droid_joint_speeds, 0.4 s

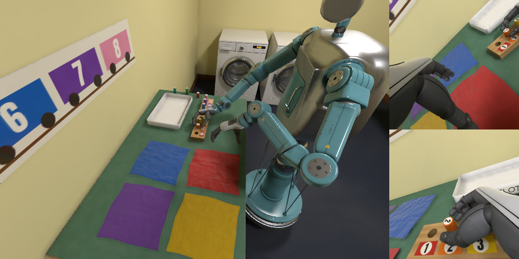R joints 48 13 -89 44 69 16 67, 577 -10 50, 19 87 -46, 98 -21 0, 36, tips 15 22 125, 21 73 125, 4 73 126. L joints 22 54 -38 133 25 -82 55, 402 243 193, 0 0 -100, -100 0 0, 96, tips 15 12 123, 21 -106 124, 4 -106 125. Torso joints 397. Base. Camera 421 899 818, 15 -74 -66, -98 -20 1

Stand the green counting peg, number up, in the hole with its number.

[-0.02, 0.04, 0.08, 0.08, 0.03, -0.06, -0.10, 0.60, 0.000, 0.000, 0.000, 0.000, -0.004, 0.000, 0.000, 0.000, 0.000, 0.00, 0.00, 0.00, 0.00, 0.00, 0.00, 0.00, 0.00, 0.000, 0.000, 0.000, 0.000, 0.000, 0.000, 0.000, 0.000, 0.000, 0.000, 0.000, 0.000, 0.000]
